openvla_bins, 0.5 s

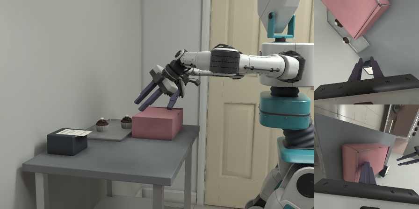R 63 13 1777, -35 75 -56, -16 -63 -76, 0. L -69 1 1468, -67 68 30, 46 70 -55, 30. Base. Camera 418, 1 -99 -17

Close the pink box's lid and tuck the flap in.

128 128 128 128 128 128 0 61 146 60 166 91 114 60 128 128 128
